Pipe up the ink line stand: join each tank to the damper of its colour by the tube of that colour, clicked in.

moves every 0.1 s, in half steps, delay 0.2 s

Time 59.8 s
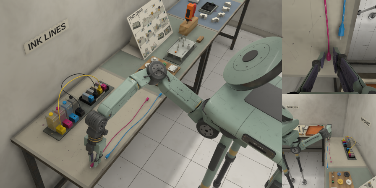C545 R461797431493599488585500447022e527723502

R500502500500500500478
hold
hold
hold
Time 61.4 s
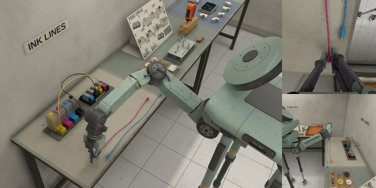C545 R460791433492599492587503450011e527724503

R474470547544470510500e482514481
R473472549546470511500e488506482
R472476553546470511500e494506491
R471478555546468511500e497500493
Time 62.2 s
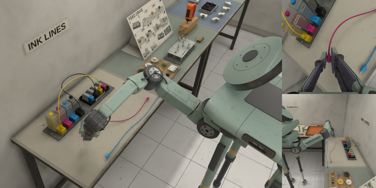C545 R449778454472586542595531501011e523726498

R468496548544470510500e502512518
R467496546544470510500e505512522
R467500546542468509500e505522529
R468502541544468510500e509514530
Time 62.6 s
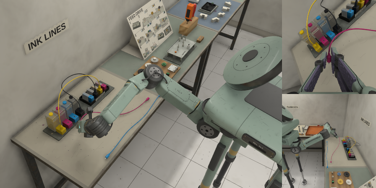C545 R442776464455568558589532532011e524727501

R471506536541470510500e510512528
R472506532543468511500e509518530
R474508528541470510500e512512529
R475510527542470509500
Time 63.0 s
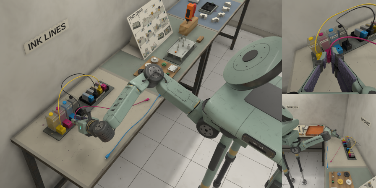C545 R436776473438545564577523560011e525731506

R475512524539472509500
R476516522533474508500
R477522521521484504500
R480524516509494501500
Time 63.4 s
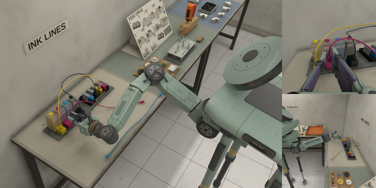C545 R430778478422522559561507579011e527732511

R488518507502498501500
hold
R499502502
hold
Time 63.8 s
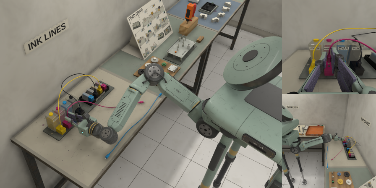C545 R426782482418515554555500583011e527734512

R500500500
hold
R500502500
R499510502503500499500
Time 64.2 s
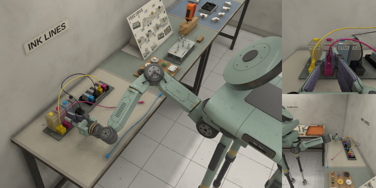C545 R426783482417515554555500584011e527734512

R497514501504500498500
R496514502
R496512502
R498512503
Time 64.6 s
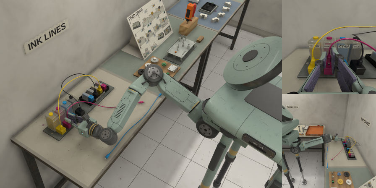C545 R426784482417515554555498584011e527735512

R500512500
R500518500
R500522500
R499528502496500495500
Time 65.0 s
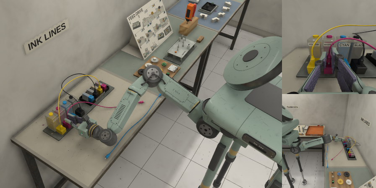C545 R425786482417514555555498584011e526736512

R497530501496500492500
R497536501
R497542501496500492500e497508498
R497546501494498491500
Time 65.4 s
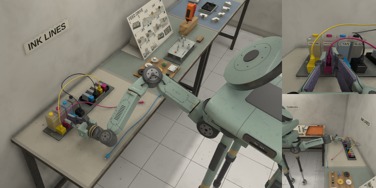C545 R426787482418514555555499583011e526738512

R497544501493498488500
R497540501
R497536501494500491500
R497526501496500492500
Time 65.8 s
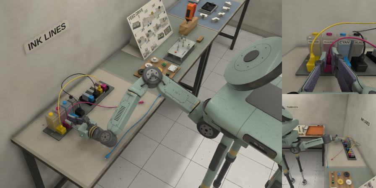C545 R426788482418514555555499583011e525738511

R497516501497500493500
R499504502498498496500
R499498502498498499500
R498496499
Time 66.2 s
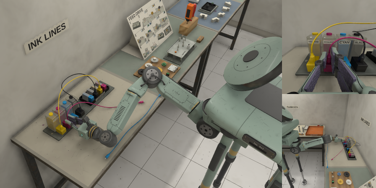C545 R425788482418514555555498583011e525738511

R498496499500500500500
hold
hold
R500498500500500500510
R501498498
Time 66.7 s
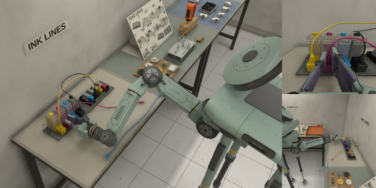C545 R425788482418515555555498584011e526737512

R519494489
R540494479499498494500
R552488479497492479500
R555482489495486463500e551470550
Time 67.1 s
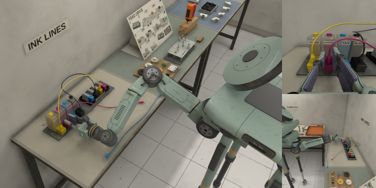C545 R426787482418515555555498583018e526737512

R555480500492482454500e564490571
R556482510491480451500e568508578
R561480521491478448500e572518579
R568480531491478448500e573526575
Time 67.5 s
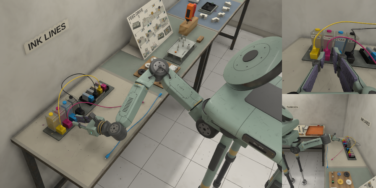C545 R438784478419535547546490588021e535732520

R576480541491478448500e573532567
R586480552492478447500e575532561
R595482563492478447500e578518552
R599486568491478448500e581506544
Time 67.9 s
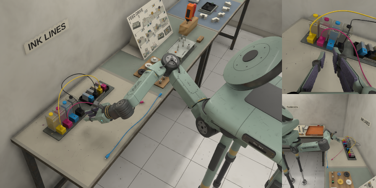C545 R452780484431565532527482595021e550736535

R605490577491478448500e581504537
R609494582491478448500e577504529
R614498585492478447500e577494522
R612500584492480447500
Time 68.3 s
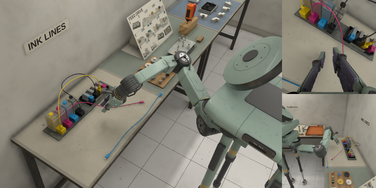C545 R472776498454587518505482598021e567739545

R607506580492480447500
R603514580492480447500e547488505
R600522578491480451500e548478500
R589526568495484461500e542488501
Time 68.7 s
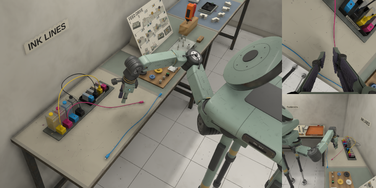C545 R494776514486599509485489598021e581739549

R562532548497492476500e533504505
R536534529499496487500e529500503
R516522513e517494499
R505508503
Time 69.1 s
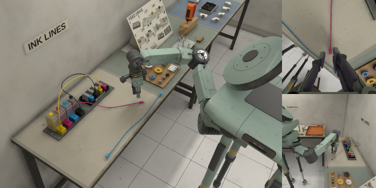C545 R512781528512599504473499596021e590737550

hold
hold
R502522501500502500500
R501544503
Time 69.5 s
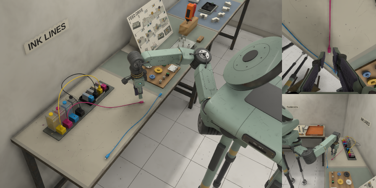C545 R514784529514599504472500596021e592736550

R501558503
R500558500
R501544498
R500528500
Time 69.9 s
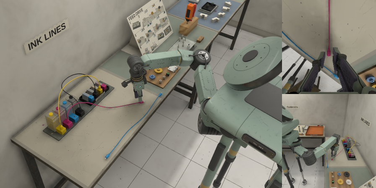C545 R514792530514599504473500596021e592740551

hold
R500504500
R500502500500500500479
hold
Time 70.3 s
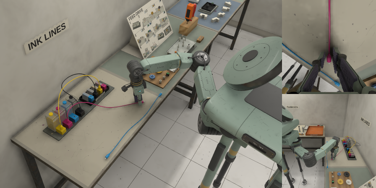C545 R514798530514599504473500596021e592742552

hold
hold
hold
hold
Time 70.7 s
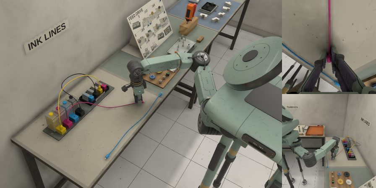C545 R514798530514599504473499596012e593742552

hold
hold
hold
hold
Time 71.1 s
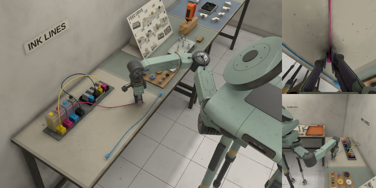C545 R514798530514599504473500596011e593743552

R496478502
R491452503499502502500
R484418506497504505500
R480398508496508509500
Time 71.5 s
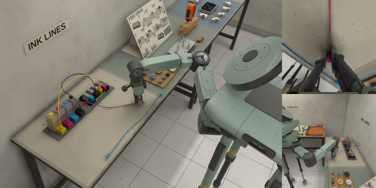C545 R514798530514599504473500596011e592742551

R477394509491518521500
R475402510488526533500
R476414511485532541500
R477428509485532541500
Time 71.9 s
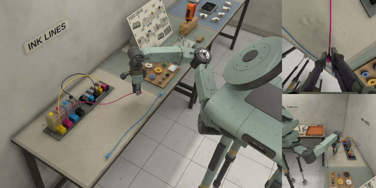C545 R510778531506600500480501598011e593735549

R477436509485534541500
R476440511486534539500
R476440511489534538500
R475440510491534539500
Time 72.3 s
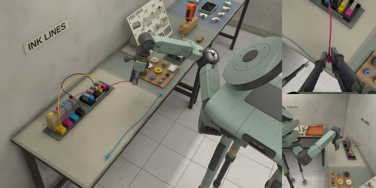C545 R505762533477597492501509600011e603735549

R473442511492536541500
R472442513492536541500
R471444515495536540500
R467446517498536539500
